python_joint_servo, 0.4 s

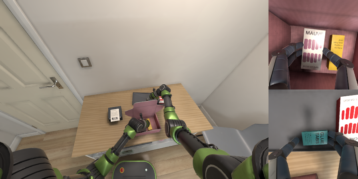R joints 5 32 58 41 -86 80, 684 -195 26, 15 0 -99, 1 -100 0, 79, tips 0 -48 145, 12 47 147, -12 47 147. L joints -40 -3 103 15 -59 130, 438 -70 24, 32 6 -95, 17 -99 0, 50, tips 0 33 145, 12 -34 147, -12 -35 146. Torso joints 629. Base. Camera 113 -1 853, 67 -1 -75, -1 -100 0
right.servo_j([0.080, 0.550, 1.004, 0.711, -1.498, 1.389])
right.gripper.move(0.079)
right.move_thumb(0.000, -0.048, 0.145)
right.move_index(0.012, 0.047, 0.147)
right.move_middle(-0.012, 0.047, 0.147)
left.servo_j([-0.706, -0.060, 1.802, 0.262, -1.025, 2.272])
left.gripper.move(0.050)
left.move_thumb(0.000, 0.033, 0.145)
left.move_index(0.012, -0.034, 0.147)
left.move_middle(-0.012, -0.035, 0.146)
torso.move(0.629)
base.move(0.000, 0.000, 0.000)

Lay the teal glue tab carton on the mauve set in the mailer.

right.servo_j([0.083, 0.556, 0.977, 0.713, -1.484, 1.372])
right.move_index(0.012, 0.048, 0.147)
right.move_middle(-0.012, 0.048, 0.147)
left.servo_j([-0.704, -0.059, 1.800, 0.264, -1.025, 2.270])
left.gripper.move(0.035)
left.move_thumb(0.000, 0.020, 0.142)
left.move_index(0.012, -0.020, 0.144)
left.move_middle(-0.012, -0.027, 0.145)
